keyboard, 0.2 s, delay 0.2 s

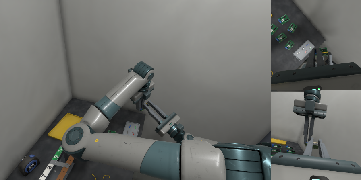R 134 574 655, -71 -24 67, 71 -22 67, 22. L 93 591 647, 7 96 26, 70 -23 68, 7. Camera 744, 7 60 80, 99 -12 0

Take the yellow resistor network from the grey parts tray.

R> k1 e1 j1 x22 L> x7
